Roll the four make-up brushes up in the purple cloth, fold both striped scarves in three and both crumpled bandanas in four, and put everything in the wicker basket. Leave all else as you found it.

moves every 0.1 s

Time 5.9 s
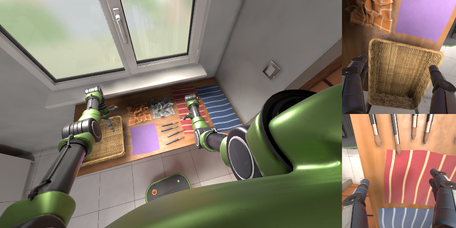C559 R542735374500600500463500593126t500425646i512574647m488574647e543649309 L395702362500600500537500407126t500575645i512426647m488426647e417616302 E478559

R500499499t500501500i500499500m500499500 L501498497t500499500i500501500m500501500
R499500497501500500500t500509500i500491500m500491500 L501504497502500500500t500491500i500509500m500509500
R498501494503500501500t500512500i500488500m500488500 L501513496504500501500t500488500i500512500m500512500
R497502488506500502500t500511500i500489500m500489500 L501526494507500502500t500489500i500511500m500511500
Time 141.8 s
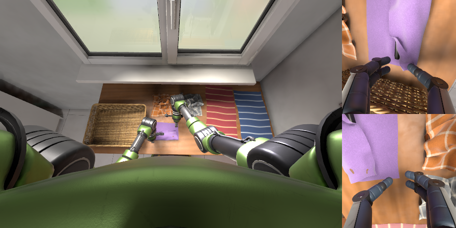C569 R510746333500600500501500600026t500478645i512521647m488521646e542651281 L467747308500597525499525403036t500527645i512474647m488474646e439655237 E500569

L500498514
L500499514
L500501514
L500504514
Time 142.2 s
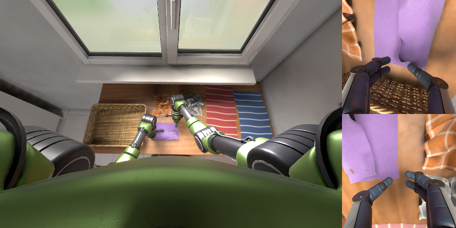C569 R510746333500600500501500600026t500478645i512521647m488521646e542651281 L467746313500597525499525403036t500527645i512474647m488474646e441656241 E500569

L501505514
L501505513
L500506513
L500506513
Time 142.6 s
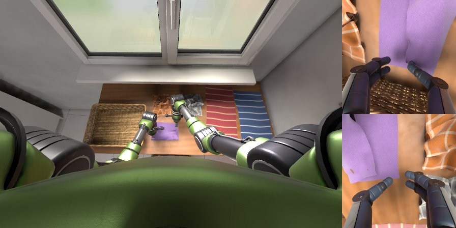C569 R510746333500600500501500600026t500478645i512521647m488521646e542651281 L467749318500597525499525403036t500527645i512474647m488474646e443656246 E500569

L500507513
L501507513
L501507512
L501505512
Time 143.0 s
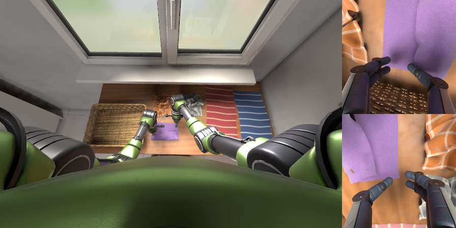C569 R510746333500600500501500600026t500478645i512521647m488521646e542651281 L467751323500597525499525403036t500527645i512474647m488474646e444656251 E500569

L500504508
hold
hold
hold
hold
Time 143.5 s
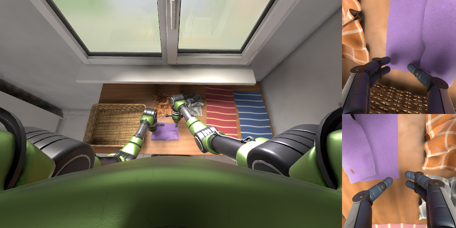C569 R510746333500600500501500600026t500478645i512521647m488521646e542651281 L467752325500597525499525403036t500527645i512474647m488474646e445656254 E500569

R500500499t500501500i500499500m500499500 L499497500498501500500t500495500i500505500m500505500
R500501498t500508497i500494498m500494498 L499494502496501500500
R500503497500501500500t500502500i500498500m500499500 L497491506493501501500t500495500i500505500m500505500
R500504496500502500500t500508497i500493498m500494498 L497491510490501501500t500496500i500505500m500505500
